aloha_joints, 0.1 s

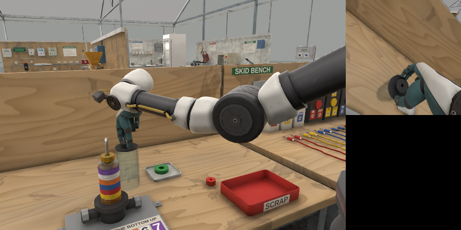R joints 52 8 46 -17 -67 37, 675 -369 142, 0 0 -100, 77 -64 0, 55, tips 15 12 124, 24 82 125, 6 82 125, -10 40 66, -22 39 60. Torso joints 413. Base. Camera 227 232 413, 41 -88 -24, -91 -41 -1
[0.910, 0.131, 0.801, -0.294, -1.174, 0.652, 0.57, 0.015, 0.012, 0.124, 0.024, 0.082, 0.125, 0.006, 0.082, 0.125, -0.010, 0.040, 0.066, -0.022, 0.039, 0.060, 0.413, 0.000, 0.000, 0.000]

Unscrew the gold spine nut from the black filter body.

[0.921, 0.124, 0.858, -0.302, -1.246, 0.652, 0.43, 0.016, 0.019, 0.124, 0.024, 0.079, 0.125, 0.006, 0.079, 0.125, -0.010, 0.040, 0.065, -0.021, 0.039, 0.060, 0.413, 0.000, 0.000, 0.000]
